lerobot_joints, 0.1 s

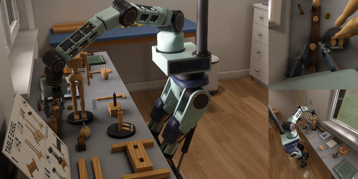R joints -42 69 -23 53 -3 67 108, 628 233 79, 11 -41 -91, -97 -26 0, 45. Torso joints 377. Base. Camera 561 1679 723, -18 -91 -37, -98 21 -5
{"j1.pos": -41.5, "j2.pos": 69.3, "j3.pos": -23.3, "j4.pos": 52.7, "j5.pos": -2.6, "j6.pos": 67.2, "j7.pos": 107.7, "grip.pos": 33, "t1.pos": 376.7, "forward.pos": 0.0, "left.pos": 0.0, "turn_left.pos": 0.0}

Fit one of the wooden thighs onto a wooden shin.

{"j1.pos": -41.4, "j2.pos": 69.6, "j3.pos": -23.2, "j4.pos": 53.1, "j5.pos": -2.6, "j6.pos": 66.2, "j7.pos": 107.7, "grip.pos": 33, "t1.pos": 376.7, "forward.pos": 0.0, "left.pos": -0.1, "turn_left.pos": 0.0}
